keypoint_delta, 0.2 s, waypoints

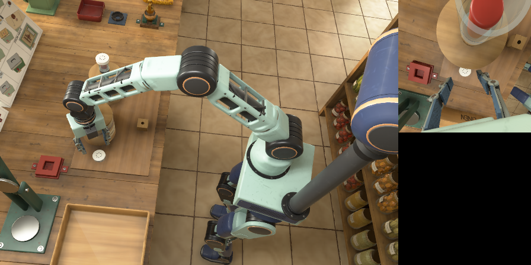R -233 1040 529, 1 100 0, 87 -1 48, 70. Base. Camera 1147, 11 86 50, 99 -12 0

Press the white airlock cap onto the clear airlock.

R501536500498500500498500500 B500500500
